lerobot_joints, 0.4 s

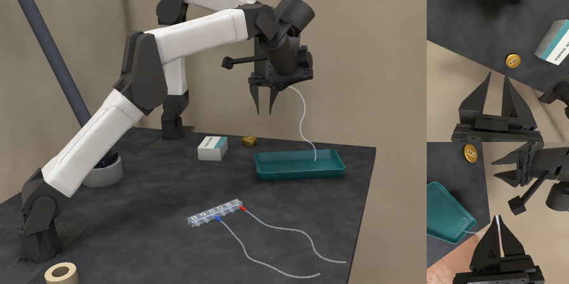R joints 44 51 31 55 65 51, 407 183 189, 15 74 -66, -12 68 73, 5. L joints -8 4 107 71 89 95, 345 292 95, -3 -2 -100, -98 -21 4, 28. Camera 593 -820 447, -32 88 -36, 95 31 -7
{"right_j1.pos": 44.3, "right_j2.pos": 51.2, "right_j3.pos": 30.9, "right_j4.pos": 54.8, "right_j5.pos": 64.9, "right_j6.pos": 51.2, "right_grip.pos": 7, "left_j1.pos": -7.6, "left_j2.pos": 3.5, "left_j3.pos": 107.1, "left_j4.pos": 71.4, "left_j5.pos": 89.3, "left_j6.pos": 94.5, "left_grip.pos": 38}

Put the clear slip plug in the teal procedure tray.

{"right_j1.pos": 43.6, "right_j2.pos": 57.0, "right_j3.pos": 27.5, "right_j4.pos": 58.8, "right_j5.pos": 60.3, "right_j6.pos": 39.4, "right_grip.pos": 0, "left_j1.pos": -7.6, "left_j2.pos": 3.5, "left_j3.pos": 107.1, "left_j4.pos": 71.4, "left_j5.pos": 89.3, "left_j6.pos": 94.5, "left_grip.pos": 37}
